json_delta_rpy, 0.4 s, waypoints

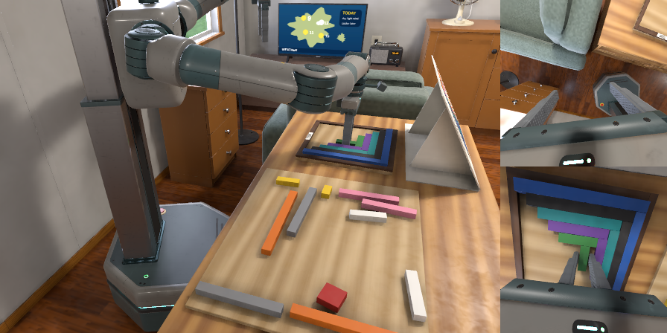R 664 -124 31, -1 0 -100, -43 -90 0, 26. L 433 361 293, 0 0 -100, 0 -100 0, 128. Base. Camera 276 -1203 595, 5 86 -51, 100 -7 -3

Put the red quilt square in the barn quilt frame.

{"right": {"position": {"x": 0.2, "y": 1.8, "z": 3.9}, "rotation": {"roll": -5.7, "pitch": 2.2, "yaw": -0.7}}, "left": {"position": {"x": -0.2, "y": -0.3, "z": 0.3}, "rotation": {"roll": 0.1, "pitch": -0.1, "yaw": 0.0}}, "base": {"forward": 0.1, "left": 0.0, "turn_left": 0.0}}
